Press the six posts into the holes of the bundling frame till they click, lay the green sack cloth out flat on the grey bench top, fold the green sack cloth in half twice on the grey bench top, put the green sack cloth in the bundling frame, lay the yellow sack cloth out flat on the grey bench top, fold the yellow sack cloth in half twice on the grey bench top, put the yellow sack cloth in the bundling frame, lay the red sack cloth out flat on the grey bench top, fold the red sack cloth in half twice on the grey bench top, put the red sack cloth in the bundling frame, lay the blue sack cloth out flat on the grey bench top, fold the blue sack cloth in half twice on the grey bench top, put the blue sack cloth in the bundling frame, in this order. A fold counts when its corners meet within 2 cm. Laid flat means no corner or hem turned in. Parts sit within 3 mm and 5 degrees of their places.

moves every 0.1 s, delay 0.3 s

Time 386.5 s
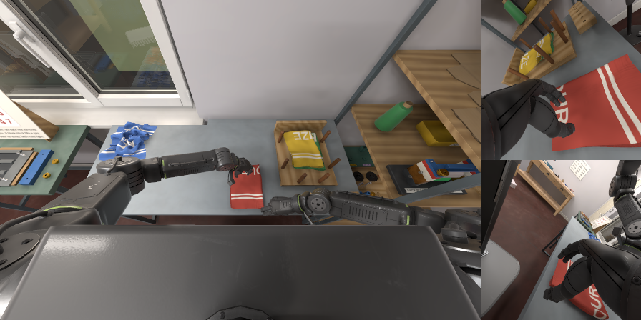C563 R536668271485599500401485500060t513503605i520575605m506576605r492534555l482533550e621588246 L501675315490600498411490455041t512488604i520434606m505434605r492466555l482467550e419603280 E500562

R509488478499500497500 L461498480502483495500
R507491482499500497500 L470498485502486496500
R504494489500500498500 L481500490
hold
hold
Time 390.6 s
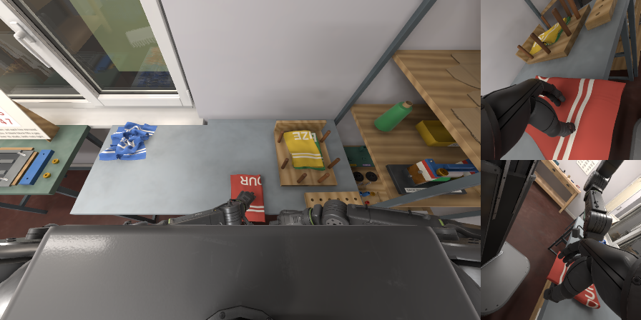C563 R542663260492600500400492500060t513503605i520575605m506576605r492534555l482533550e626580240 L511686286500600501443501418041t514488605i520434606m506434605r492466555l482467550e426623246 E500562

L466470499500493500500
L472477499500495500500
L482485499
hold
hold
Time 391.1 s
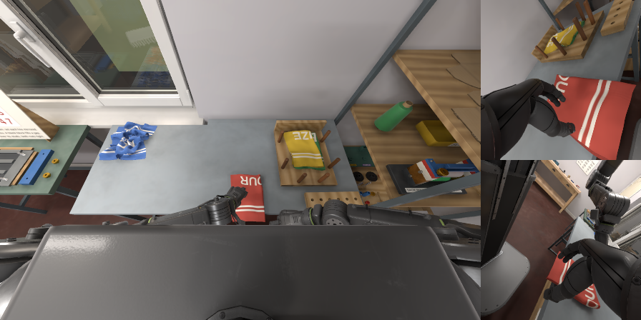C563 R542662260492600500400492500060t513503605i520575605m506576605r492534555l482533550e626580241 L499670286500600500450501413041t513488605i520434606m505434605r492466556l482467550e414618244 E500562

hold
hold
L500499500
L501498501499499499500e502501498
L502495504499499498500e504503493
L503492507498499496500e506505486
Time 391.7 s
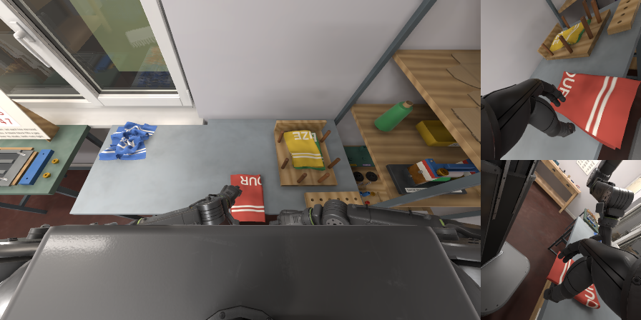C563 R542662260492600500400492500060t513503605i520575605m506576605r492534555l482533550e626580241 L496667286500600500451500413041t513488605i520434606m505434605r492466556l482467550e412617244 E500562

L502488511498499493500e508506479
L498485515497498491500e509507472
L491483520498497490500e511507465
L482482523499495489500e513507459
L469483524501493489500e513504453
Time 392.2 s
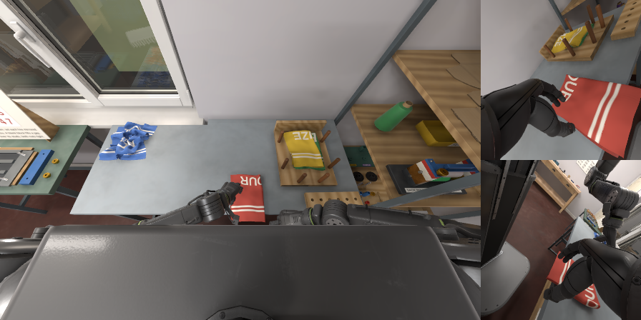C563 R542663260492600500400492500060t513503605i520575605m506576605r492534555l482533550e626580241 L497665289506600497453500412041t513488605i520434606m505434605r492466556l482467550e414618241 E500562

L454486523504491490500e514501449
L439489520506489493500e514497445
L425492515508487497500e514493444
L414494507508486501500e514489444
L408496497509486504500e514485445
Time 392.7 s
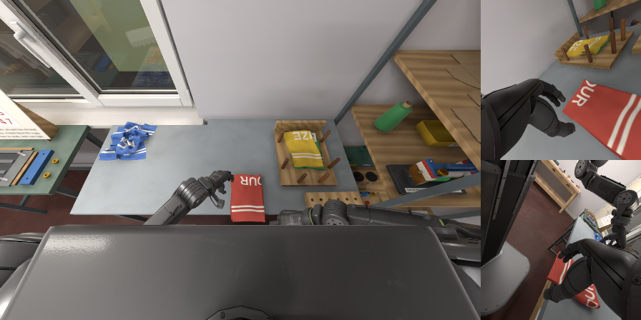C563 R542662260492600500400492500060t513503605i520575605m506576605r492534555l482533550e626580241 L484657300523597500462509408041t513488605i520434606m505434605r492466556l482467550e419620219 E500562

L407496488508486508500e514483449
L411495482507487510500e513482454
L419494479506489512500e512482461
L433493479505491511500e510484468
L449494481503493510500e508487476
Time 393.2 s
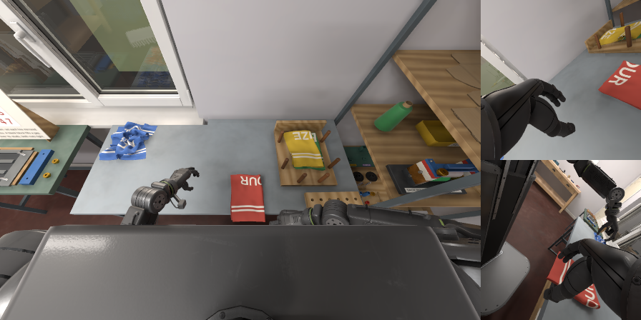C563 R542662260492600500400492500060t513503605i520575605m506576605r492534555l482533550e626580241 L448655300517597515480518404041t512488605i520434606m505434605r492466556l482467550e424614198 E500562

L467496487502495507500e506492485
L483498493
hold
hold
hold
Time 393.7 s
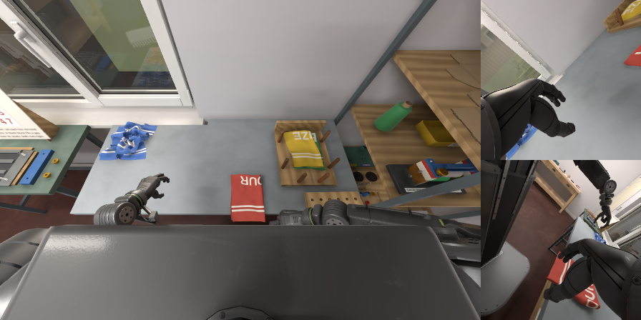C563 R542662260492600500400492500060t513503605i520575605m506576605r492534555l482533550e626580241 L427652293504598520486521403041t512488605i520434606m505434605r492466556l482467550e426609189 E500562

hold
hold
hold
L500500501
hold
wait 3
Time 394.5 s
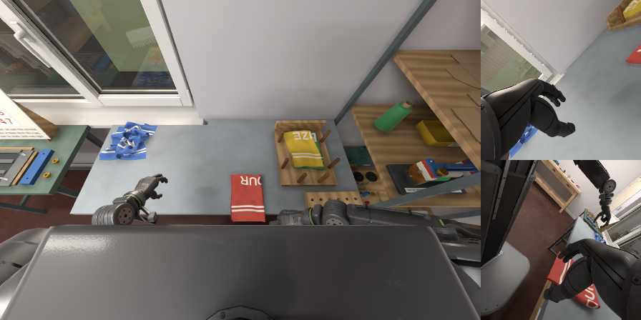C563 R542662260492600500400492500060t513503605i520575605m506576605r492534555l482533550e626580241 L427652293503598521487521403041t512488605i520434606m505434605r492466556l482467550e427609189 E500562

R499502499501498499500 L500500499
R499508497504494498500
R497518494508488495500
R496528491513481493500
R493537489518475490500
R490544488523469487500e478540492
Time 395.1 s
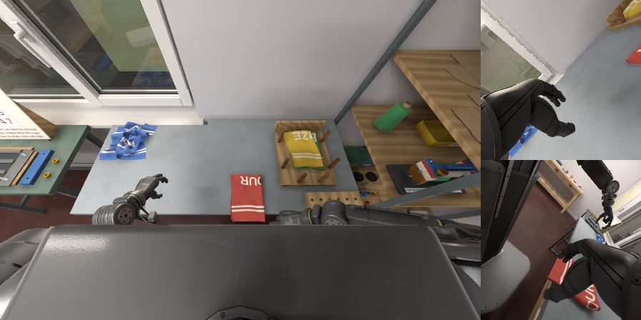C563 R542665259494600503400494494060t513503605i520575605m506576605r492534555l482533550e625582241 L427652293503598521487521403041t512488605i520434606m505434605r492466556l482467550e427609188 E500562

R486548489527466484500e471546485
R482548490530463481500e465550479
R477544492533463479500e459550473
R472537494535463476500e453548468
R467527495536465475500e448544462
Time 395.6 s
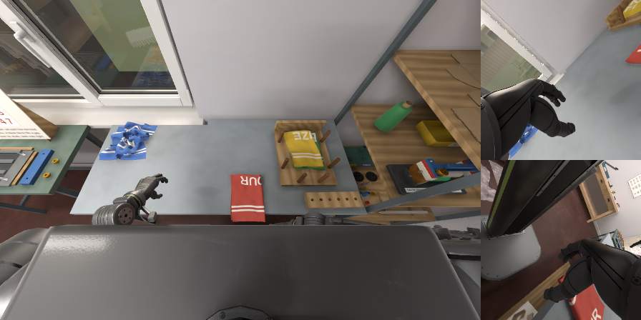C563 R538683256504593535414521454060t513503605i520575605m506576605r492534555l482533550e616598237 L427652293503598521487521403041t512488605i520434606m505434605r492466556l482467550e427609188 E500562

R464516496536469473500e445538459
R462504496534473473500e444531457
R462493496532478474500e445523457
R464485496529482475500e448516459
R468480495525486477500e453510463
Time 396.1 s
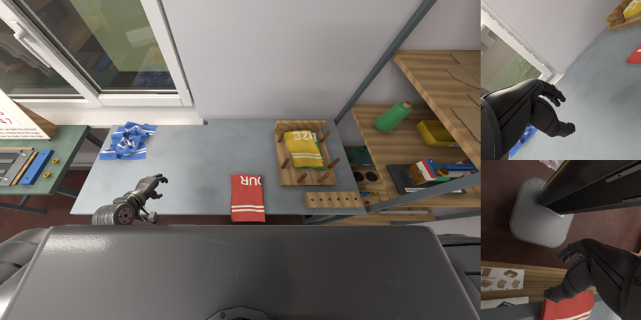C563 R525694256504562578458572445060t513503605i520575605m506576605r492534555l482533550e595616223 L427652293503598521487521403041t512488605i520434606m505434605r492466556l482467550e427609189 E500562

R473478495520490480500e460505469
R479480496515493484500e469502476
R486485497511496489500e479501484
R493491499e488500491
hold
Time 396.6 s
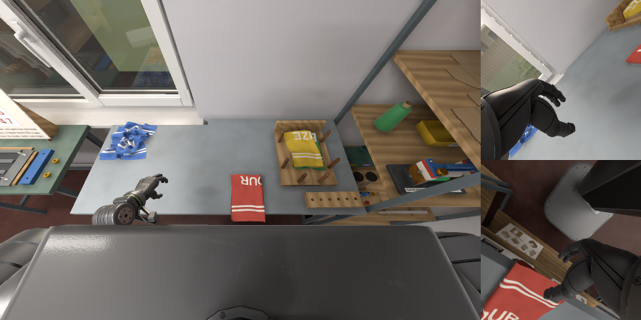C563 R513686255500533594492594467060t513503605i520575605m506576605r492534555l482533550e579620211 L427653293503598521487521403041t512488605i520434606m505434605r492466556l482467550e427609189 E500562

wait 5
R501500501
hold
hold
R501500501
hold
hold
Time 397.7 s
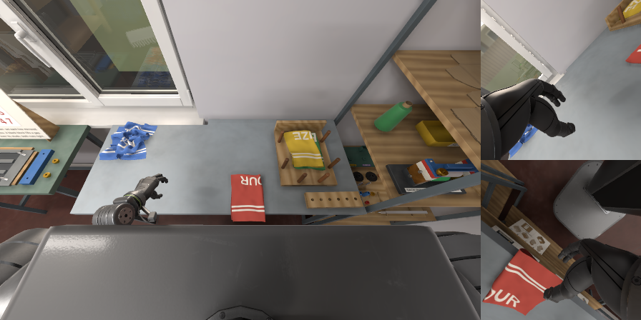C563 R510683254500526597500597474060t513503605i520575605m506576605r492534555l482533550e574620206 L427653293503598521487521403041t512488605i520434606m505434605r492466556l482467550e427609189 E500562

R501511504
R501522508
R500531516
R500531524
R500524534
R501514540
R501506540
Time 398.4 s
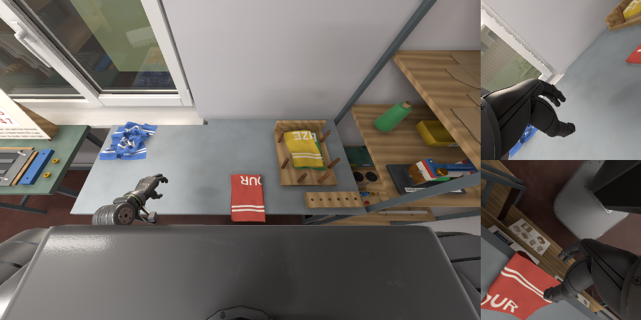C563 R510689257500525597500597475060t513503605i520575605m506576605r492534555l482533550e572622209 L427653293503598521487521403041t512488605i520434606m505434605r492466556l482467550e427609189 E500562

R501501534
R500500522
R500499511
hold
hold
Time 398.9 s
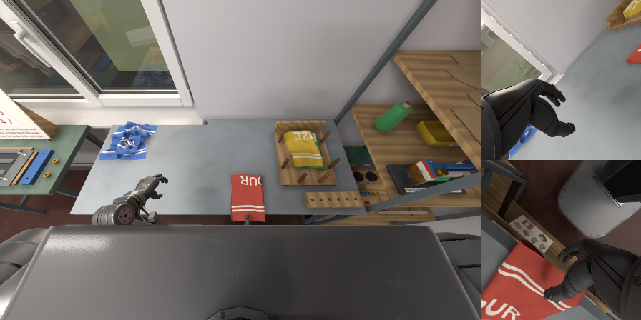C563 R510695271500526597500597474060t513503605i520575605m506576605r492534555l482533550e568625217 L427653293503598521487521403041t512488605i520434606m505434605r492466556l482467550e427609189 E500562

hold
Rt500502500i500498500m500497500
R501499500t500504500i500495500m500495500
R500498500m500495500
R500498499t500504500i500495500m500495500
R500498499t500504500i500495500m500495500
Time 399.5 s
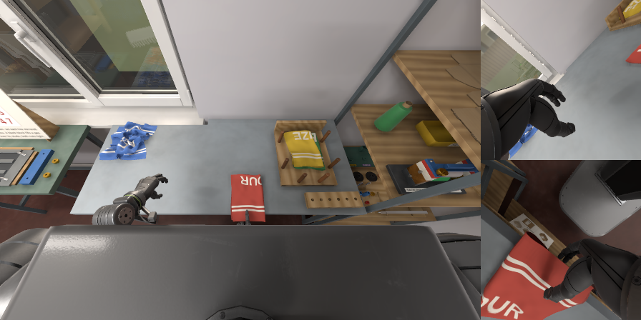C563 R510695274500526597500597474056t513505605i520573605m505573605r492534555l482533550e568625219 L427653293503598521487521403041t512488605i520434606m505434605r492466556l482467550e427609189 E500562

R501498499t500504500i500495500m500495500
R501498499t500504500i500495500m500495500
Rt500504500i500495500m500495500
R500498499t500504500i500495500m500495500
Rt500504500i500495500m500495500
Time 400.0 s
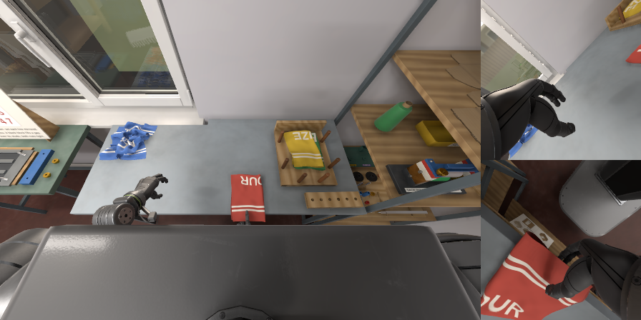C563 R510694274500526597500597474043t513510605i520565605m505565605r492534555l482533550e569625218 L427653293503598521487521403041t512488605i520434606m505434605r492466556l482467550e427609189 E500562

R500498500t500504500i500495500m500495500
R501498500t500505500i500495500m500495500
R501498499t500505500i500495500m500495500
R501498499t500505500i500495500m500495500
R501498499t500505500i500495500m500495500
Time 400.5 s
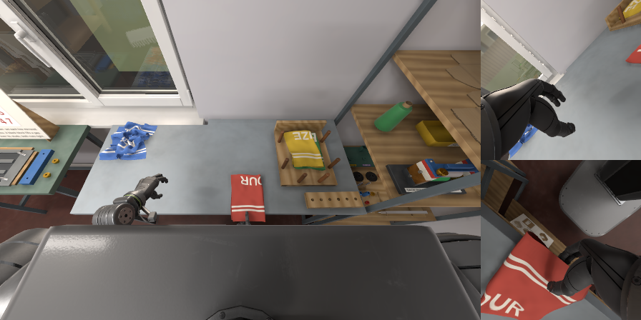C563 R510693274500526597500597474029t513516605i520558605m505558605r492534555l482533550e569625218 L427653293503598521487521403041t512488605i520434606m505434605r492466556l482467550e427609189 E500562

R501498499t500506500i500494500m500495500
R501498499t500506500i500494500m500495500
R500498499t500506500i500494500m500495500
R500498500t500506500i500494500m500495500
R500498500t499506500i500494500m500495500
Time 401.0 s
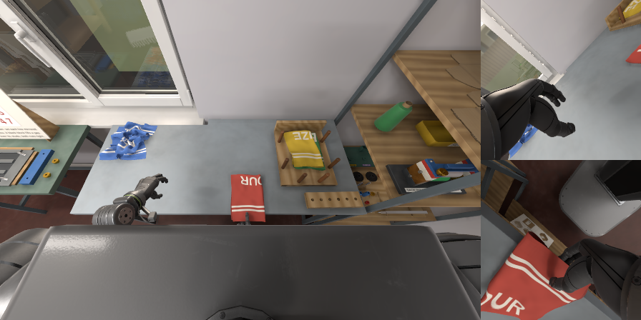C563 R510692273500526597500597474013t513524605i520549606m505550605r492534555l482533550e570625218 L427653293503598521487521403041t512488605i520434606m505434605r492466556l482467550e427609189 E500562

Rt499506500i500494499m500495500
Rt500507499i500493498m500494500
Rt500509499m500494499
Rt500509498i498496499m499496498
Rt501518495i497492497m499493496r500500499l500500499
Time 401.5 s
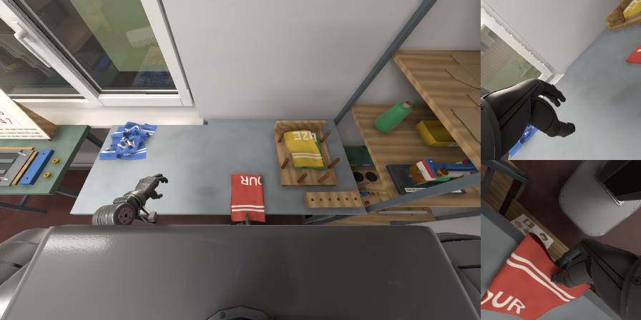C563 R510692273500526597500597474003t513528606i521544606m506545606r492534555l482533550e570625217 L427653293503598521487521403041t512488605i520434606m505434605r492466556l482467550e427609189 E500562

Rt501525491i495488495m498489494r500500498l500500498
Rt502526490m499488494l501500498
Rr500500498l501500498
Ri497488495r500500498l501500498
Rr500500498
Rr500500498l500500498
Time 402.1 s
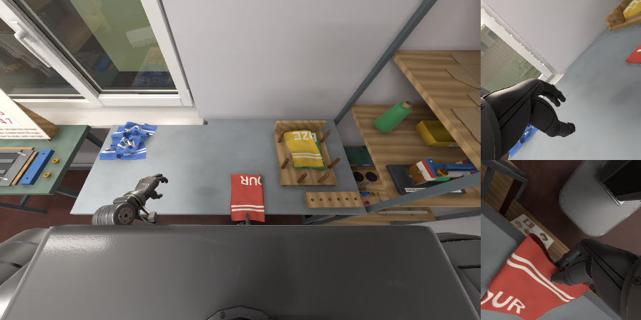C563 R510692273500526597500597474001t512529606i519543606m501542606r492534553l482533548e570625217 L427653293503598521487521403041t512488605i520434606m505434605r492466556l482467550e427609189 E500562

R501498501r500500498l500500498
R503489505r500500498
R506478511r500500498l500500498
R509464517r500501498l500501498
R512454523
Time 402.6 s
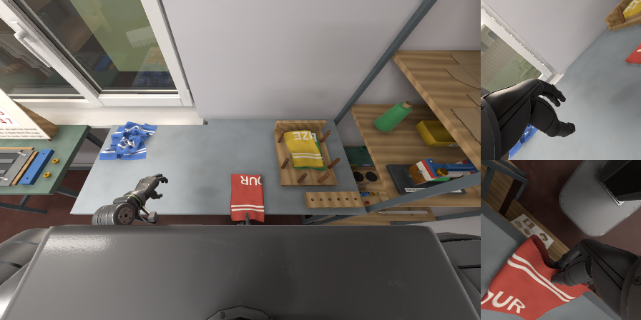C563 R510691274500526597500597474001t512528606i522540605m501542606r492534550l482533545e570625217 L427653293503598521487521403041t512488605i520434606m505434605r492466556l482467550e427609189 E500562

R513449529e515496498
R513449534r499501499l500501499e506496490
R514452539502500500500e498498488
R515456543504500499500e494500494
R515459546505500499500e492503501
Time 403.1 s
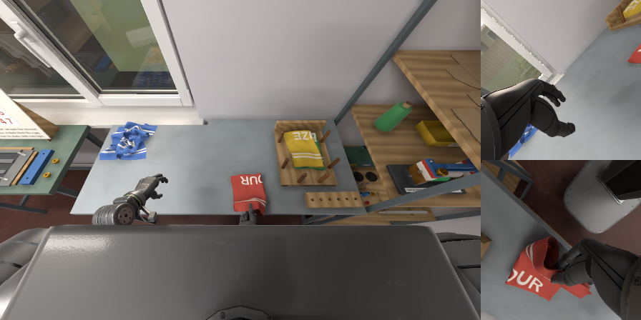C563 R514675282500527596500596473001t512528606i522540605m501542606r492535548l482534543e576623218 L427653293503598521487521403041t512488605i520434606m505434605r492466556l482467550e427609189 E500562

R514460548505500499500e489504505
R514461548505500500500e484505506
R515461548505500500500e485506513
R517461546505501500500
R518460545505501500500
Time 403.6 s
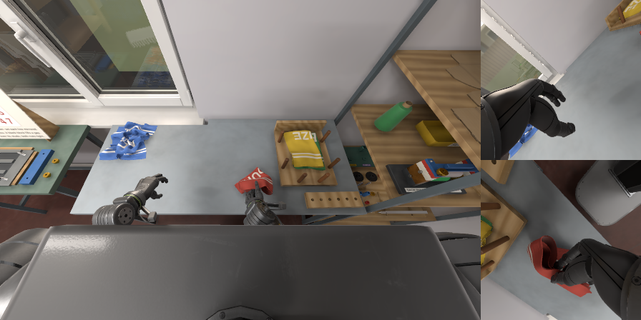C563 R520655302499522598500598478001t512528606i522540605m501542606r491536547l482535543e573624217 L427653293503598521487521403041t512488605i520434606m505434605r492466556l482467550e427609189 E500562

R521459543505501500500
R523458541505502500500
R526457538505502500500
R528458536506502500500e508498531
R532462536506502500500e510497530
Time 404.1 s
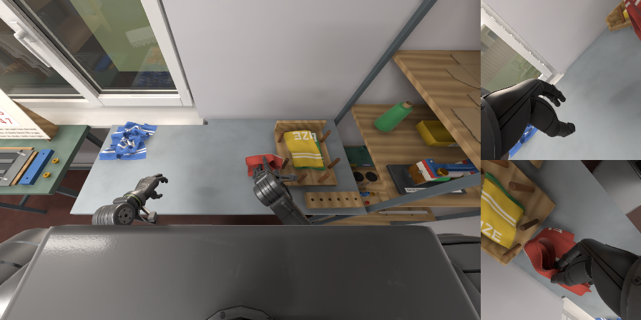C563 R528638321501516599500599484001t512528606i522540605m501542606r491536547l482535543e572626228 L427652293503598521487521403041t512488605i520434606m505434605r492466556l482467550e427609188 E500562

R536467538505503500500e511495530
R539474540504505499500e514493531
R542480542504506499500e519489532
R543485543503506500500
R543488541503506500500
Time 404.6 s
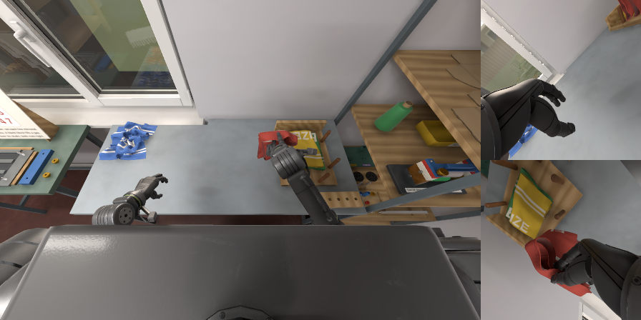C563 R541623337504509600500600491001t512528606i522540605m501542606r491536547l482535543e576624242 L427652293503598521487521403041t512488605i520434606m505434605r492466556l482467550e427609188 E500562

R531491529
R517495515
hold
hold
hold
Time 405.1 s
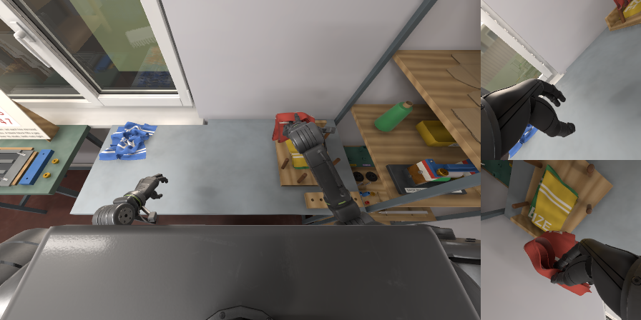C563 R556619352511506599500600495001t512528606i522540605m501542606r491536547l482535543e582620252 L427653293503598521487521403041t512488605i520434606m505434605r492466556l482467550e427609188 E500562

hold
hold
hold
R500499498
hold
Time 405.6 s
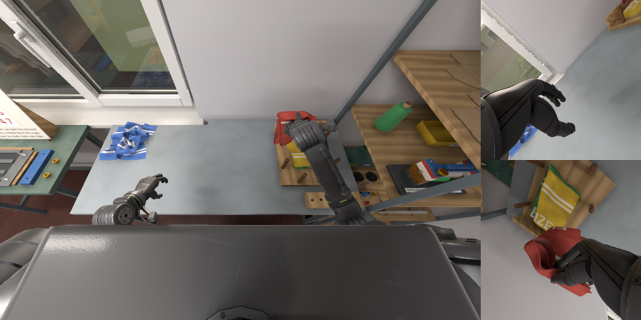C563 R557618352511505599500600495001t512528606i522540605m501542606r491536547l482535543e583620252 L427653293503598521487521403041t512488605i520434606m505434605r492466556l482467550e427609188 E500562

hold
hold
hold
R514497514501502500500
R528495528501505500500
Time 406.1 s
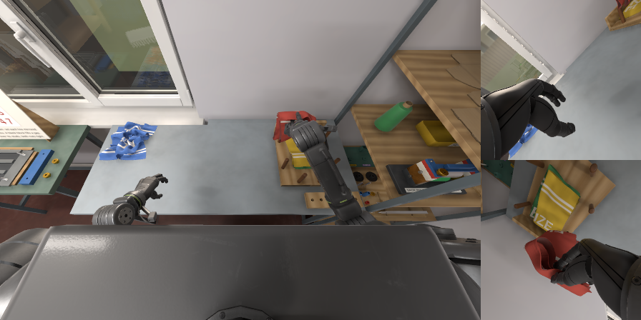C563 R556618352511505599500600495001t512528606i522540605m501542606r491536547l482535543e583620252 L427653293503598521487521403041t512488605i520434606m505434605r492466556l482467550e427609188 E500562

R540496540501507500500e503490526
R543500543500508500500e501490528
R542506544499510500500
R539513542498511500500
R532524534498509501500
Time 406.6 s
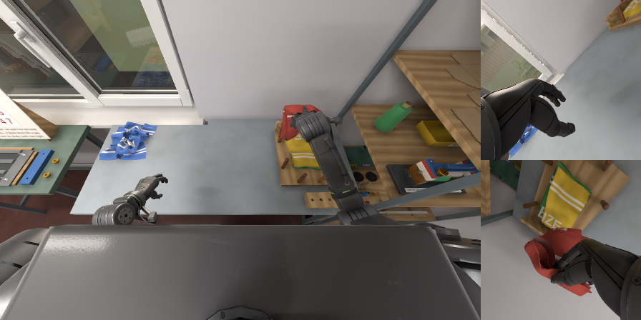C563 R567618363518505598499600495001t512528606i522540605m501542606r491536547l482535543e584617259 L427653293503598521487521403041t512488605i520434606m505434605r492466556l482467550e427609188 E500562

R524535524498505501500
R515542511498501501500
R509545500497499500500e497504494
R507545490495496501500e502505488
R507543482492493502500e509504484
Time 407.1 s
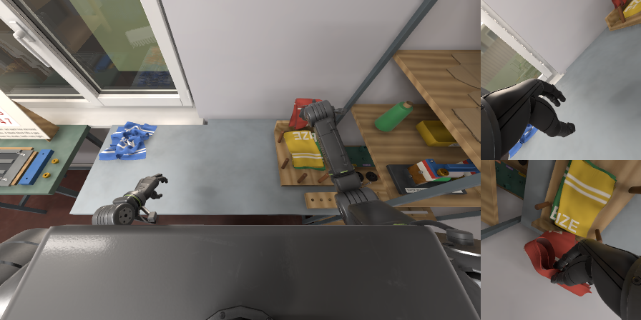C563 R580626376528507596498600493001t512528606i522540605m501542606r491536547l482535543e583614267 L427652293503598521487521403041t512488605i520434606m505434605r492466556l482467550e427609188 E500562

R509539475490491502500e516501480
R510536470489490502500e521499479
R510532467487491502500e529493480
R509530464485491502500e531490483
R508528462484492502500
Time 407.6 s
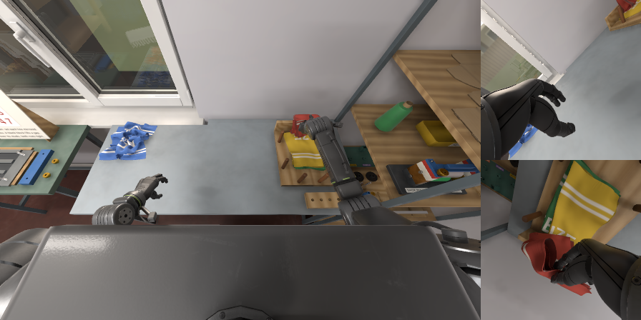C563 R583645371520517596497599484001t512528606i522540605m501542606r491536547l482535543e585616262 L427653293503598521487521403041t512488605i520434606m505434605r492466556l482467550e427609188 E500562

R507527462484492502500e528487486
R506527462483493502500e526486490
R505526464482493502500
R504526466481494501500
R503525468481494501500e515487502
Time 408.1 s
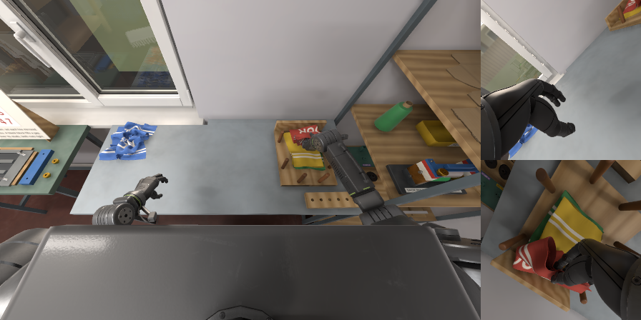C563 R586658356508537593498593463001t511528606i522540605m501542606r491536547l482535543e596612254 L427653293503598521487521403041t512488605i520434606m505434605r492466556l482467550e427609188 E500562

R502523471481496501500e515485507
R501522473482497501500e513485511
R501519477483498500500e508487513
R500514483485499500500e505489514
R501508490490500500500e503493511
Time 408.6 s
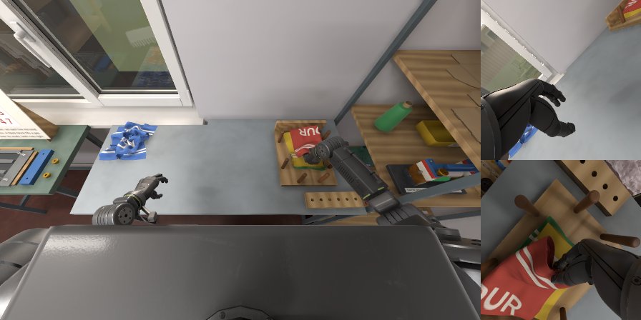C563 R587670343500560580500580440001t511528606i522540605m501542606r491536547l482535543e604607253 L427652293503598521487521403041t512488605i520434606m505434605r492466556l482467550e427609188 E500562

hold
hold
R499499499499500500500
hold
hold
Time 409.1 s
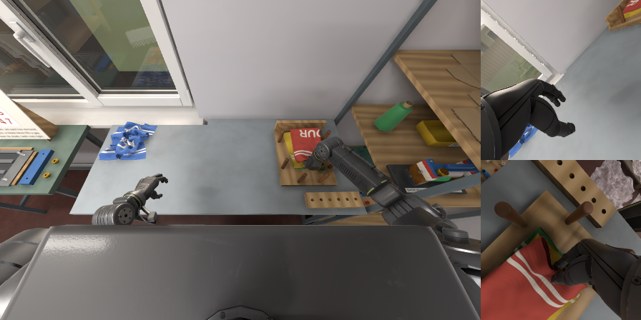C563 R587675337500572570500570428001t511528606i522540605m501542606r491536547l482535543e606603257 L427652293503598521487521403041t512488605i520434606m505434605r492466556l482467550e427609188 E500562

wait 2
Ri495491496r500501500
R500499499t503518494i497497499m504496497r500500501l500500501
Rt502501498i499509501m503508499r500499503l500499503e503496502
Rt501489498i498520501m503518499r500499505l501498506
Rt501487499i498521500m501516499r500499504l500499504
Rt500487499i499516498m501514499
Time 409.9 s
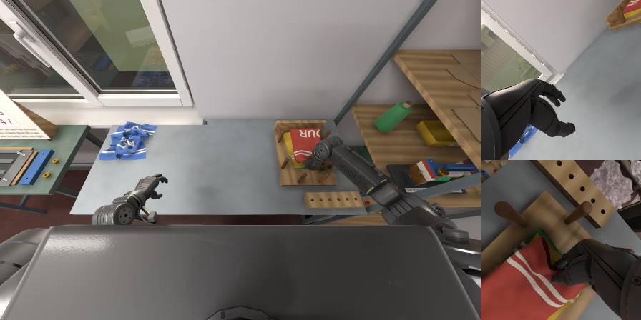C563 R587675337500572569501569428002t512528606i522541605m504543606r491536548l482535543e606603258 L427652293503598521487521403041t512488605i520434606m505434605r492466556l482467550e427609188 E500562

Rt500495500i499507499m500506500r500500502l500500501
R500499499l500500501
Rr500500502l500500501
Rl500500501
Rm500499500
